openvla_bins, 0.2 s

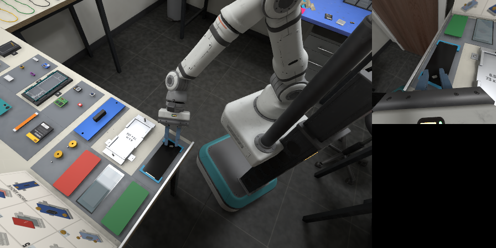R -54 69 730, -12 97 21, -99 -12 -2, 27. Base. Camera 700, 7 -52 -85

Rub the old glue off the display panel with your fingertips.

127 130 130 128 125 123 63 128 128 128
